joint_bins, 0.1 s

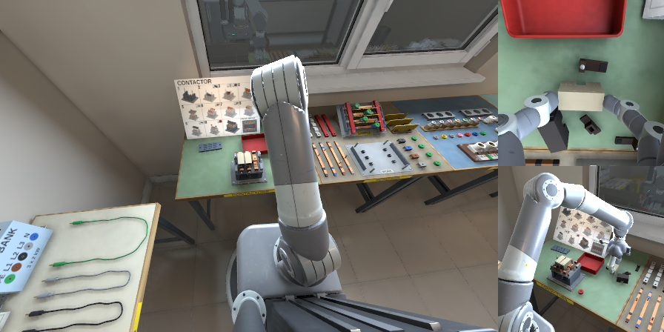R joints -21 39 -38 93 10 66 -47, 646 -65 47, 1 0 -100, 100 5 1, 57, tips 0 -41 176, 30 121 160, 0 39 178, -30 125 156. Torso joints 645. Base. Head -3 56. Camera 11 152 702, 56 -3 -83, -6 -100 0

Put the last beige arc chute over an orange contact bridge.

128 128 128 128 128 128 128 71 128 134 127 128 126 130 128 120 126 128 125 130 128 128 128 128 128 128
